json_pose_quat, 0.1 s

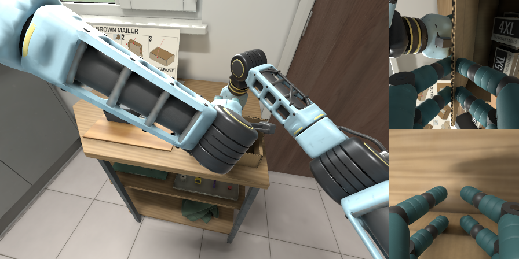R 643 6 71, 27 16 -95, -2 -98 -17, 13, tips 19 -14 131, 19 14 131, -19 14 131, -19 -14 131. L 487 12 192, 88 -1 -48, -48 1 -88, 0, tips 19 7 128, 19 -5 130, -19 -5 130, -19 7 130. Base. Head 11 43. Camera 135 18 459, 72 15 -68, 20 -98 0
{"right": {"position": [0.643, 0.006, 0.071], "rotation": [0.084, -0.987, 0.023, -0.137], "gripper": 0.013, "thumb": [0.019, -0.014, 0.131], "index": [0.019, 0.014, 0.131], "middle": [-0.019, 0.014, 0.131], "ring": [-0.019, -0.014, 0.131]}, "left": {"position": [0.487, 0.012, 0.192], "rotation": [0.360, -0.605, 0.611, -0.362], "gripper": 0.000, "thumb": [0.019, 0.007, 0.128], "index": [0.019, -0.005, 0.130], "middle": [-0.019, -0.005, 0.130], "ring": [-0.019, 0.007, 0.130]}, "base": [0.000, 0.000, 0.000], "head": [0.201, 0.749]}

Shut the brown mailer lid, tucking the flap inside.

{"right": {"position": [0.639, 0.006, 0.065], "rotation": [0.084, -0.986, 0.023, -0.139], "gripper": 0.014, "thumb": [0.019, -0.015, 0.132], "index": [0.019, 0.015, 0.131], "middle": [-0.019, 0.015, 0.131], "ring": [-0.019, -0.015, 0.131]}, "left": {"position": [0.484, 0.012, 0.184], "rotation": [0.421, -0.564, 0.570, -0.424], "thumb": [0.019, -0.015, 0.115], "index": [0.019, 0.032, 0.097], "middle": [-0.019, 0.035, 0.094], "ring": [-0.019, -0.034, 0.095]}}
